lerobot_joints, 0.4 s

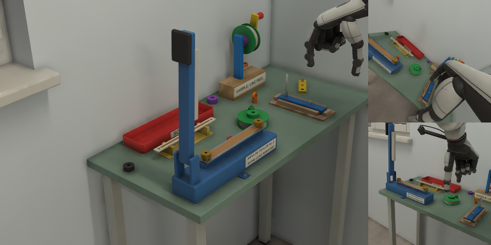R joints 74 12 83 11 84 -96, 338 -508 198, -1 0 -100, 98 -17 -1, 72, tips 22 2 177, 22 128 178, 9 62 105, -14 57 94, -30 56 85. Torso joints 271. Camera 23 1018 831, 40 -79 -46, -90 -43 -4
{"j1.pos": 74.1, "j2.pos": 12.3, "j3.pos": 82.9, "j4.pos": 10.6, "j5.pos": 83.7, "j6.pos": -95.9, "grip.pos": 53, "thumb_x.pos": 21.6, "thumb_y.pos": 1.9, "thumb_z.pos": 176.6, "index_x.pos": 21.9, "index_y.pos": 127.9, "index_z.pos": 178.3, "middle_x.pos": 8.6, "middle_y.pos": 61.8, "middle_z.pos": 105.3, "ring_x.pos": -13.7, "ring_y.pos": 57.0, "ring_z.pos": 93.8, "little_x.pos": -30.1, "little_y.pos": 55.6, "little_z.pos": 84.9, "t1.pos": 271.3}

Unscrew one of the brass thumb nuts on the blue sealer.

{"j1.pos": 67.4, "j2.pos": 1.2, "j3.pos": 96.4, "j4.pos": 10.1, "j5.pos": 65.3, "j6.pos": -68.3, "grip.pos": 33, "thumb_x.pos": 21.6, "thumb_y.pos": 20.4, "thumb_z.pos": 176.6, "index_x.pos": 21.9, "index_y.pos": 111.6, "index_z.pos": 178.2, "middle_x.pos": 8.6, "middle_y.pos": 61.7, "middle_z.pos": 105.7, "ring_x.pos": -13.7, "ring_y.pos": 57.0, "ring_z.pos": 93.7, "little_x.pos": -29.7, "little_y.pos": 55.6, "little_z.pos": 84.7, "t1.pos": 271.2}
